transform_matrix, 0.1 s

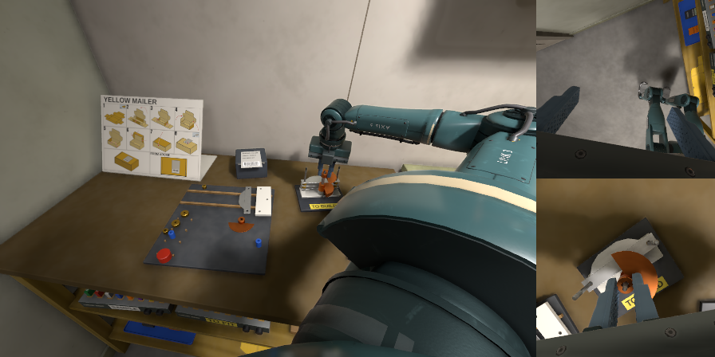R 321 -597 109, 9 -20 -98, -92 -39 -1, 18. L 402 421 359, 0 0 -100, 0 -100 0, 110. Base. Head -48 37. Camera 87 -65 499, 53 -59 -60, -74 -67 0
right matrix: 0.380 -0.921 0.089 0.321 -0.899 -0.390 -0.197 -0.597 0.217 -0.005 -0.976 0.109; gripper: 0.018
left matrix: 1.000 0.000 0.000 0.402 0.000 -1.000 0.000 0.421 0.000 0.000 -1.000 0.359; gripper: 0.110
base: 0.000 0.000 0.000
head: -0.838 0.645

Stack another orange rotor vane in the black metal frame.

right matrix: 0.381 -0.920 0.091 0.322 -0.899 -0.391 -0.198 -0.596 0.217 -0.006 -0.976 0.090; gripper: 0.009
